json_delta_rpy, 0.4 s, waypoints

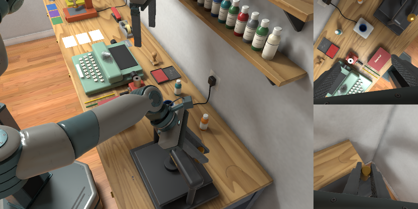R 834 50 290, 66 8 -75, 13 -99 0, 22. L 523 380 443, 0 0 -100, 0 -100 0, 128. Camera 837 -371 943, -23 64 -74, 94 34 0

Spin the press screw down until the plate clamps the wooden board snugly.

{"right": {"position": {"x": -30.1, "y": -30.8, "z": -0.6}, "rotation": {"roll": -0.1, "pitch": 0.5, "yaw": 0.3}, "grip": 0.13}, "left": {"position": {"x": 1.2, "y": 2.4, "z": -0.8}}}
